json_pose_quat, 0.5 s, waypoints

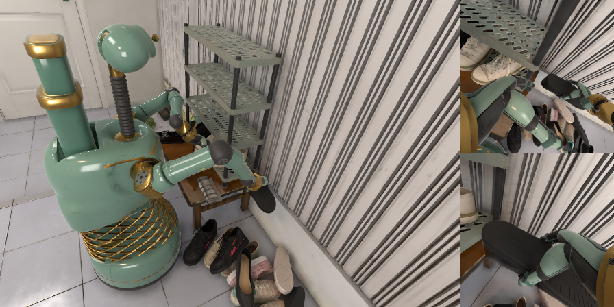R 500 -174 405, 7 36 -93, 100 -8 4, 69, tips 11 1 106, 19 85 105, 4 82 106. L 349 -51 533, 22 -86 -46, -69 -47 54, 81, tips 13 18 99, 18 -97 100, 4 -98 101. Camera -5 -727 1150, 42 66 -62, 88 -47 9
{"right": {"position": [0.500, -0.174, 0.405], "rotation": [0.110, -0.721, -0.668, -0.148], "gripper": 0.069, "thumb": [0.011, 0.001, 0.106], "index": [0.019, 0.085, 0.105], "middle": [0.004, 0.082, 0.106]}, "left": {"position": [0.349, -0.051, 0.533], "rotation": [0.433, 0.810, -0.276, 0.284], "gripper": 0.081, "thumb": [0.013, 0.018, 0.099], "index": [0.018, -0.097, 0.100], "middle": [0.004, -0.098, 0.101]}}

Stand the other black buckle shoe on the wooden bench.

{"right": {"position": [0.487, -0.169, 0.428], "rotation": [0.252, -0.756, -0.570, -0.200], "gripper": 0.054, "thumb": [0.014, 0.039, 0.103], "index": [0.017, 0.062, 0.107], "middle": [0.004, 0.061, 0.105]}, "left": {"position": [0.360, -0.061, 0.496], "rotation": [0.518, 0.779, -0.164, 0.314], "thumb": [0.012, 0.019, 0.099]}}
